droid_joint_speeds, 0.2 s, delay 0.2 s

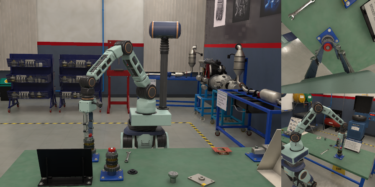R joints 50 32 8 95 -4 54 -109, 401 -360 156, 0 1 -100, 93 -37 0, 42. Torso joints 393. Base. Camera 1978 -226 628, -98 9 -16, 9 100 2

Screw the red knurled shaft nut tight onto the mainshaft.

[0.26, 0.04, 0.36, -0.01, -0.25, 0.05, -1.90, 0.70, -0.001, 0.000, 0.000, 0.00]
